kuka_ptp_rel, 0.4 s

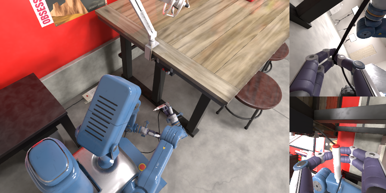R joints 114 -15 83 128 -100 23, 613 87 392, 23 90 36, 18 33 -93, 11, tips 0 -17 130, 12 11 130, -12 11 130. L joints 101 -5 108 122 -93 -37, 492 -3 174, 46 -89 -4, -44 -26 86, 0, tips 0 -6 140, 12 -7 143, -12 2 144. Torso joints 15. Camera -26 -311 1491, 43 40 -81, 71 -70 3

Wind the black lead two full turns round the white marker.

R: PTP_REL {A1 -2.48, A2 -0.27, A3 -7.27, A4 -3.11, A5 0.70, A6 0.32}
R: GRIP(0.0)
L: PTP_REL {A1 0.48, A2 3.68, A3 -4.49, A4 -9.55, A5 5.29, A6 4.20}
